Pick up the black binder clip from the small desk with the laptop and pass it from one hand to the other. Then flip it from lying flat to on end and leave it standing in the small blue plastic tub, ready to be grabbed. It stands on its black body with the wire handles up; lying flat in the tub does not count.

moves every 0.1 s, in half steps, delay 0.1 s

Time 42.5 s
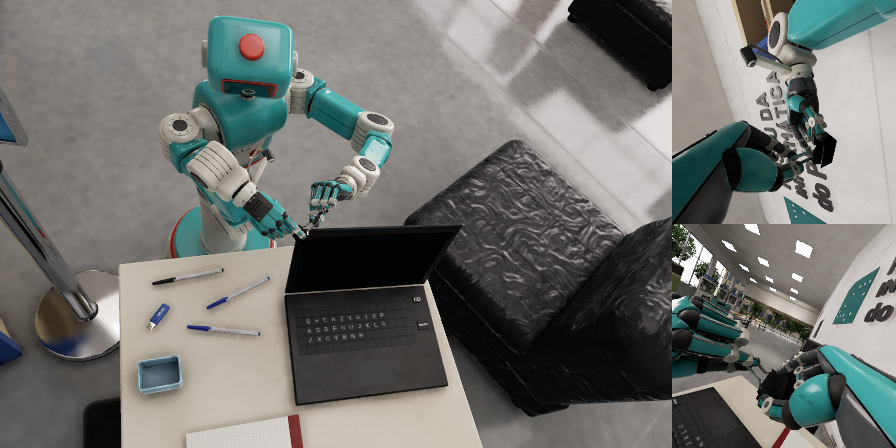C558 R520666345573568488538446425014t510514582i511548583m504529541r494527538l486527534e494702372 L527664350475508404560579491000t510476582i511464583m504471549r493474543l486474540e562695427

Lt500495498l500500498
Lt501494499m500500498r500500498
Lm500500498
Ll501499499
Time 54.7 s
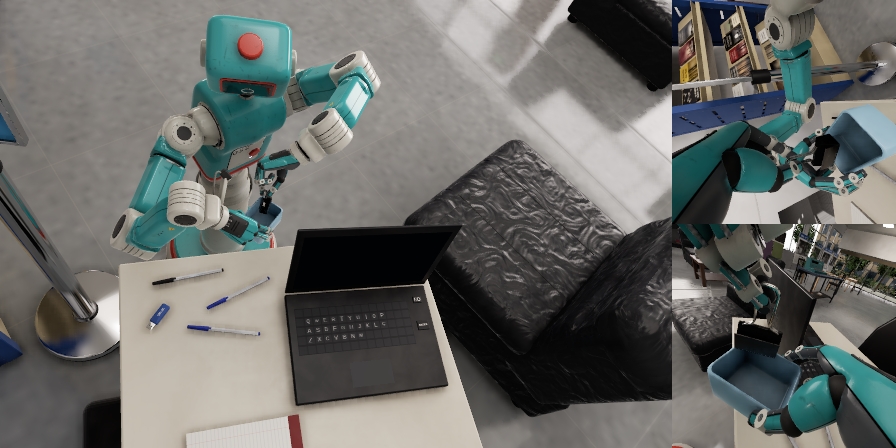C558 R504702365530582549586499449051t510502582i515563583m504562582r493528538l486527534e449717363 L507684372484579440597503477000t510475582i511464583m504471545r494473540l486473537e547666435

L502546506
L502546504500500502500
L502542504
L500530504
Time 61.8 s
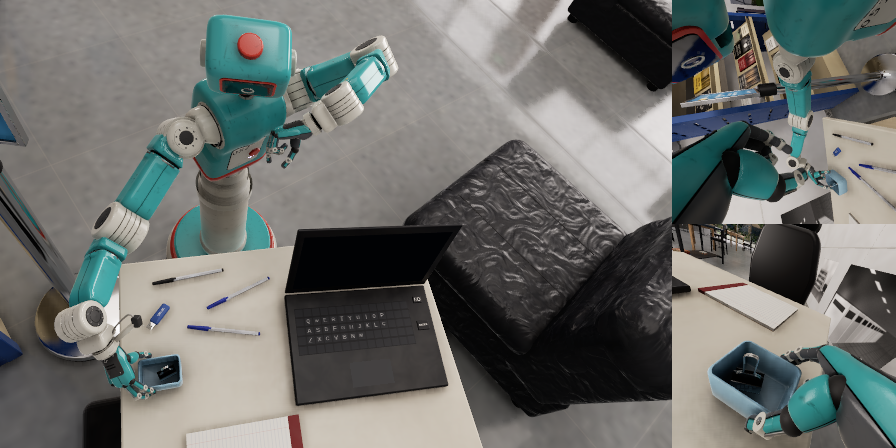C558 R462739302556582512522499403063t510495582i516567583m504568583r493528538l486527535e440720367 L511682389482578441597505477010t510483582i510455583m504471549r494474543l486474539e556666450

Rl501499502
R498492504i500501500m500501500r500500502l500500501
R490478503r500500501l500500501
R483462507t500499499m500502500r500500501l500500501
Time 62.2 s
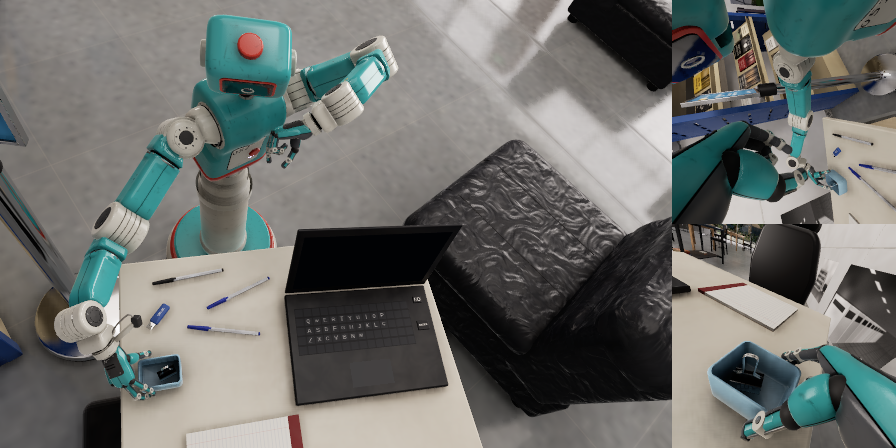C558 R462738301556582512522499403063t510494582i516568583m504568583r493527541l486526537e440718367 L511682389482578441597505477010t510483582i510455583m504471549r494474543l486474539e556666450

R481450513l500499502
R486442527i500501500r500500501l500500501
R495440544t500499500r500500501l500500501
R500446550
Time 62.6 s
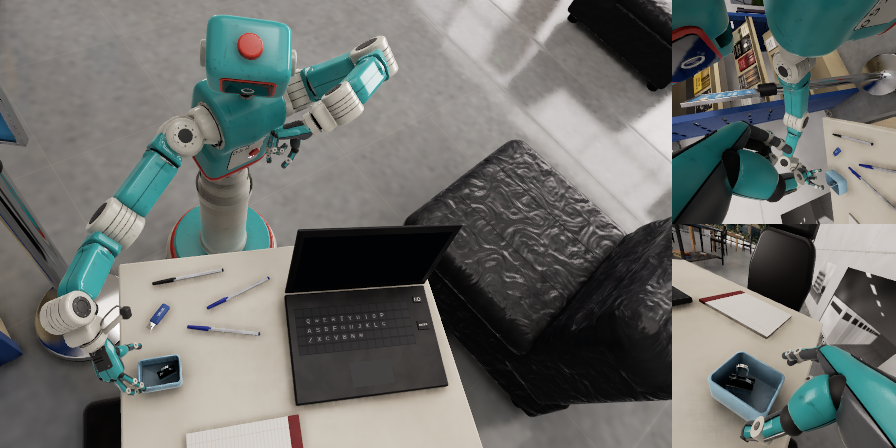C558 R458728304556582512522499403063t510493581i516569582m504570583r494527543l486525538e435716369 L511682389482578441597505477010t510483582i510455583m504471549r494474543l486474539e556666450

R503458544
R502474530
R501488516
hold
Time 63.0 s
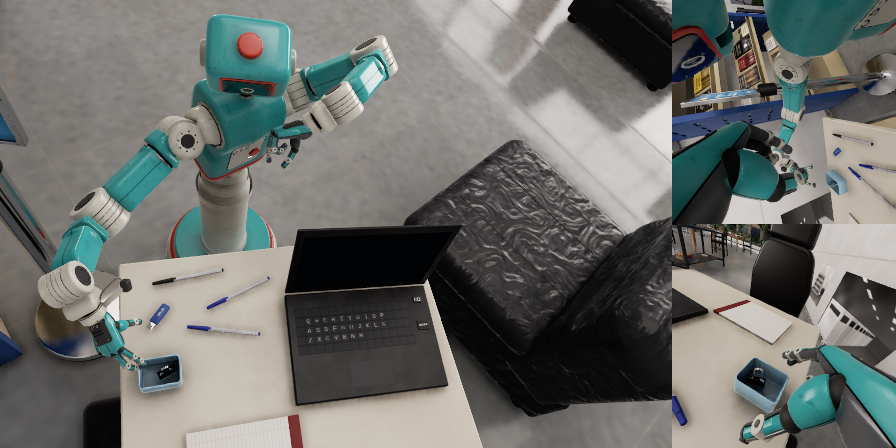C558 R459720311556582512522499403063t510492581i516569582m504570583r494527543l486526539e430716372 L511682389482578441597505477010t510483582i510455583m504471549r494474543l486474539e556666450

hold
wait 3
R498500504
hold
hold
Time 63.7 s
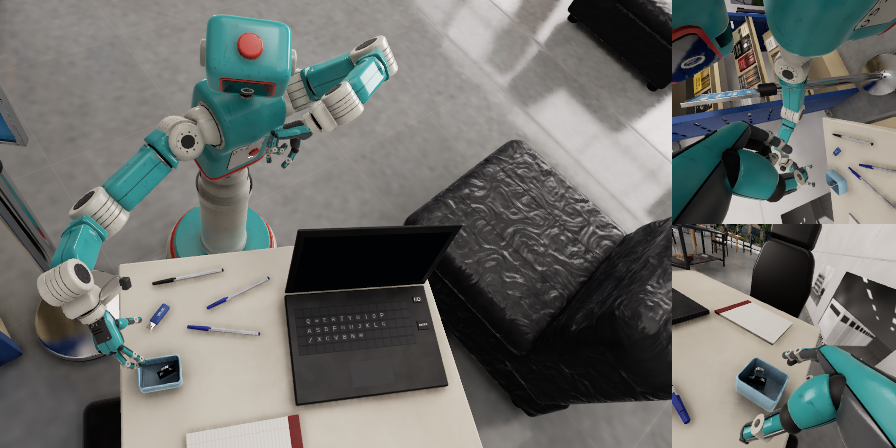C558 R458720311556582512522500403063t510492581i516569582m504570583r494527543l486526539e430716372 L511682389482578441597505477010t510483582i510455583m504471549r494474543l486474539e556666450

hold
hold
hold
hold
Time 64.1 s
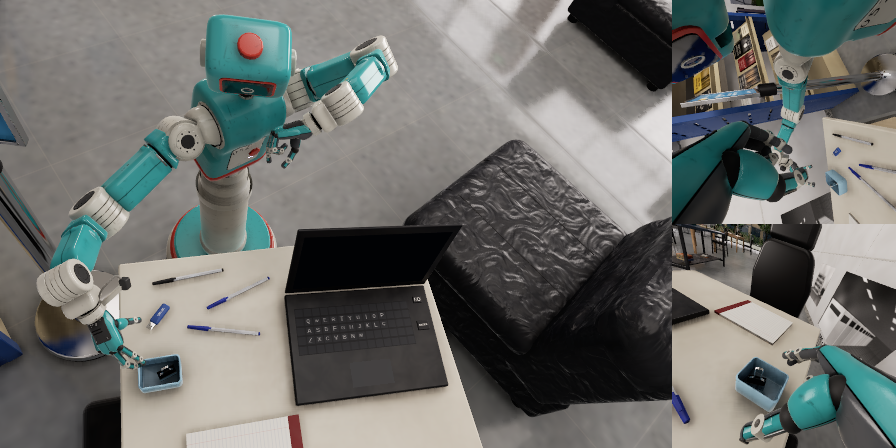C558 R458720311556582512522499403063t510492581i516569582m504570583r494527543l486526539e430716372 L511682389482578441597505477010t510483582i510455583m504471549r494474543l486474539e556666450

hold
hold
hold
hold
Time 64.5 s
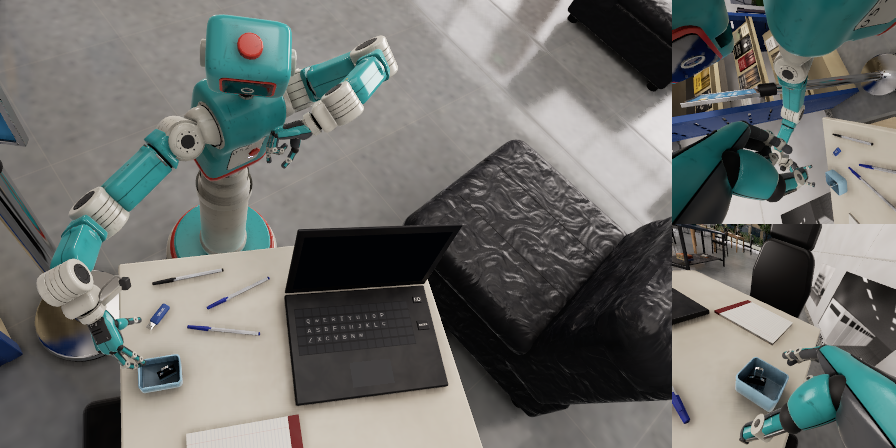C558 R458720311556582512522499403063t510492581i516569582m504570583r494527543l486526539e430716372 L511682389482578441597505477010t510483582i510455583m504471549r494474543l486474539e556666450

done
